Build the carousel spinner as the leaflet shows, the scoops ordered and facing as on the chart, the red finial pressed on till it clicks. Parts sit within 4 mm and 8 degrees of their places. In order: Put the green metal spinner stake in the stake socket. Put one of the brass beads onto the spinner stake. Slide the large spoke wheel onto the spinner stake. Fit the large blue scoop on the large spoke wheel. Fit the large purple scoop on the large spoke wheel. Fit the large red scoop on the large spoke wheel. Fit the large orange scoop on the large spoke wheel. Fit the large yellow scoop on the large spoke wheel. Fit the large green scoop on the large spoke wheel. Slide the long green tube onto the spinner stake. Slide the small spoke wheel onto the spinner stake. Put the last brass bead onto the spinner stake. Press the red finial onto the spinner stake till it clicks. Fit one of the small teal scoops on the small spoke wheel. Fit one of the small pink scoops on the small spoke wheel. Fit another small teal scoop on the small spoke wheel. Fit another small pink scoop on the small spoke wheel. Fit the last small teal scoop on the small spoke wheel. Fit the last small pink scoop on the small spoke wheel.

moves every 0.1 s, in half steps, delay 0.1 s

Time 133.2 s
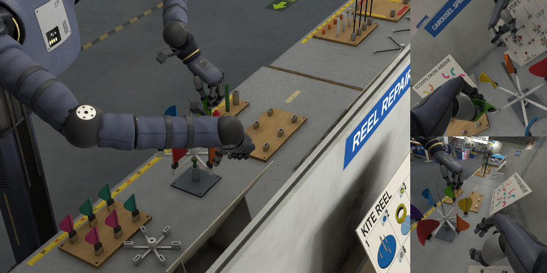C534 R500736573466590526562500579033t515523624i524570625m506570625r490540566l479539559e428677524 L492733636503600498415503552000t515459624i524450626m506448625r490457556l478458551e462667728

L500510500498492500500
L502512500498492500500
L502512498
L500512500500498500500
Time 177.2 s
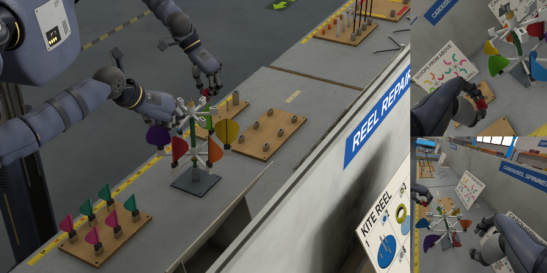C534 R463705571495591542599500512032t515523624i524571625m506571625r490540566l479539559e383672492 L489739666500600500422500563017t515470624i523438625m506438625r490458556l478458551e430674749

L485434428500530500500
L485434428500530500500
L487430424500532500500
L485428418498532500500
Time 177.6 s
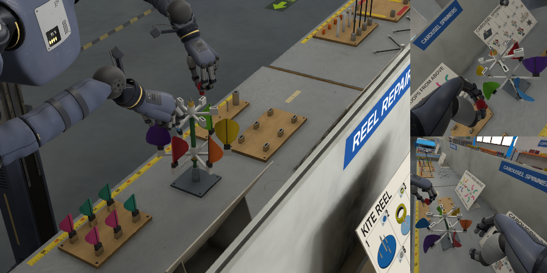C534 R463705571495591542599500512032t515523624i524571625m506571625r490540566l479539559e383672492 L485725650500600500438500579017t514470624i524438626m506438625r489457556l478458551e438680743

L485432418498532500500
L485436422500532502500
L485444422500530502500
L485452422500528500500
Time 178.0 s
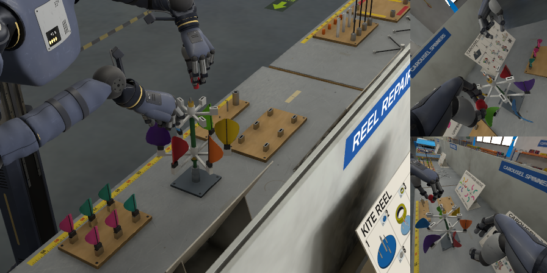C534 R463705571495591542599500512032t515523624i524571625m506571625r490540566l479539559e383672492 L482710633500600500459500591017t514470624i524438626m506438625r489457556l478458551e452687728

L487470430500526500500
L489490442498522500500
L494506464498512500500
L496512486498506500500
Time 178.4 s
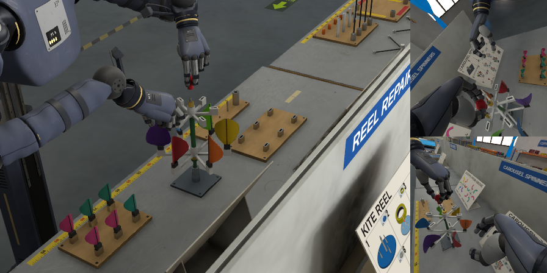C534 R463705571495591542599500512032t515523624i524571625m506571625r490540566l479539559e383672492 L479703618500600500478500598017t514470624i524438626m506438625r489457556l478458551e462689713

hold
L500502500500500500500
hold
hold
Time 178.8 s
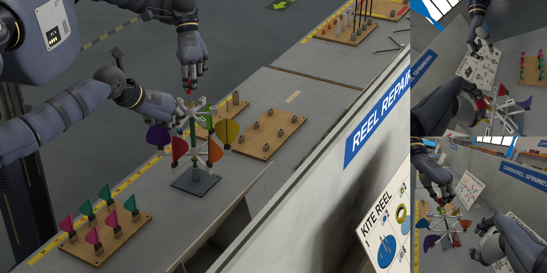C534 R463705571495591542599500512032t515523624i524571625m506571625r490540566l479539559e383672492 L479705616500600499480501598017t514470624i524438626m506438625r489457556l478458551e462690711

hold
hold
L500500502
L500502502
hold
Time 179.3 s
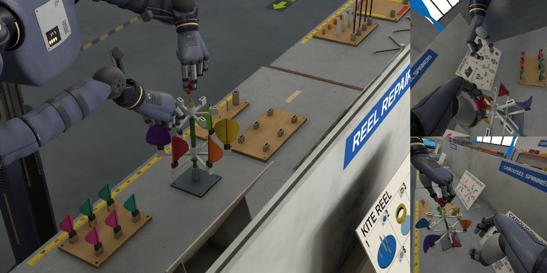C534 R463705571495591542599500512032t515523624i524571625m506571625r490540566l479539559e383672492 L479705616500600499480500598017t514470624i524438626m506438625r489457556l478458551e462690711

hold
hold
L500502500
L502504498500500502500
L502508498498500504500
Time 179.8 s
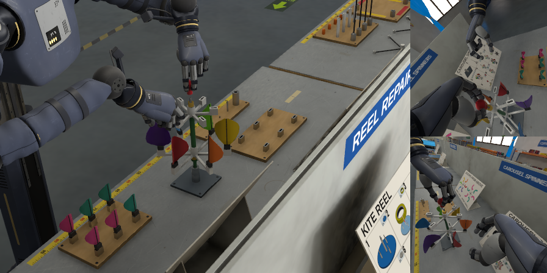C534 R463705571495591542599500512032t515523624i524571625m506571625r490540566l479539559e383672492 L479705616500600500480500598017t514470624i524438626m506438625r489457556l478458551e462690711

L504512496498500506500
L502512498
L500512498
L500512500
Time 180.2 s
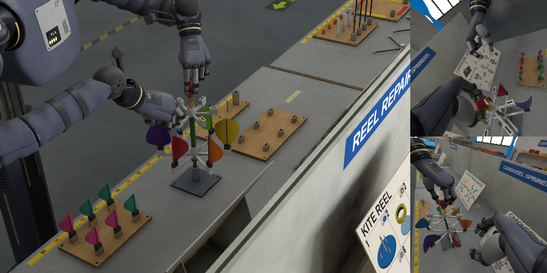C534 R463705571495591542599500512032t515523624i524571625m506571625r490540566l479539559e383672492 L479708615496600499480501598017t514470624i524438626m506438625r489457556l478458551e462691711

L500514500t505473489i497515494m500512495
L500516500
L500516500
L500516500
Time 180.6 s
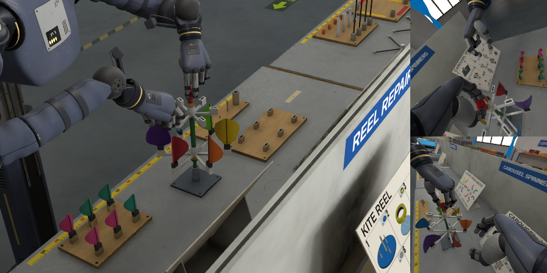C534 R463705571495591542599500512032t515523624i524571625m506571625r490540566l479539559e383672492 L479711615497600499480501598017t515470624i523438625m506438625r489457556l478458551e461692711

L500520502500500502500
L500522502
L502524502
L502520502t503473490i498514495m499513495
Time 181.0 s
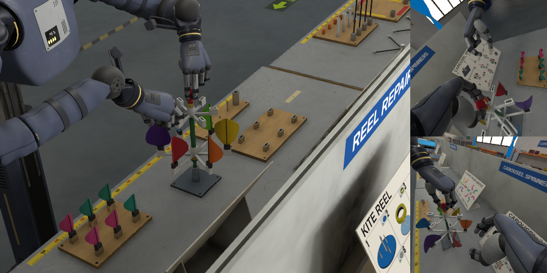C534 R463705571495591542599500512032t515523624i524571625m506571625r490540566l479539559e383672492 L479711615497600497480502598017t515470623i523438625m506438625r489457556l478458551e460693712

L500516504
L500508502
L500498502
R502500500 L500494502
